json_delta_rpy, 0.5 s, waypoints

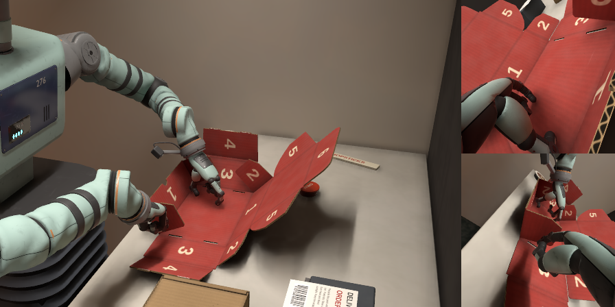R 381 -41 839, 2 5 -100, 29 96 5, 0, tips 27 65 79, 25 92 102, 5 34 54. L 413 195 805, 2 -1 -100, -92 39 -2, 36, tips 13 -6 94, 13 -73 96, 5 -37 62. Base. Camera 783 -838 1467, -26 86 -44, 96 29 0

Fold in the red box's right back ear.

{"right": {"position": {"x": 71.5, "y": -45.2, "z": -4.3}, "rotation": {"roll": 3.9, "pitch": -1.0, "yaw": -2.8}, "thumb": {"thumb_x": 0.0, "thumb_y": 0.2, "thumb_z": 0.1}, "index": {"index_x": 0.1, "index_y": 0.0, "index_z": -0.1}, "middle": {"middle_x": 0.0, "middle_y": 0.1, "middle_z": 0.2}}, "left": {"position": {"x": 0.9, "y": 0.9, "z": -12.3}, "rotation": {"roll": -0.3, "pitch": -0.2, "yaw": 0.3}, "grip": 0.41, "thumb": {"thumb_x": 4.4, "thumb_y": -4.4, "thumb_z": 3.0}, "index": {"index_x": -1.0, "index_y": -1.0, "index_z": 0.0}, "middle": {"middle_x": -0.5, "middle_y": 0.0, "middle_z": 0.2}}}
